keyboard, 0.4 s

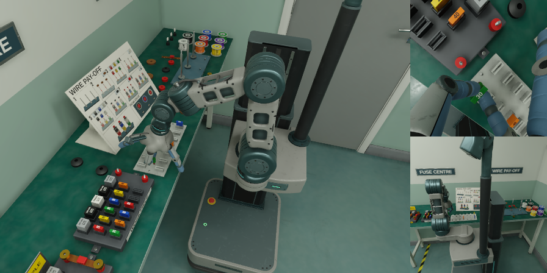R -152 762 663, -25 96 9, 25 -2 97, 1, tips 0 -10 156, 111 0 149, 0 11 157, -111 0 149. Base. Camera 869, 3 70 71, 100 -5 0

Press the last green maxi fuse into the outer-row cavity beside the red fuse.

> a33 f2 s89 x1 index -3 0 2 ring 1 0 0
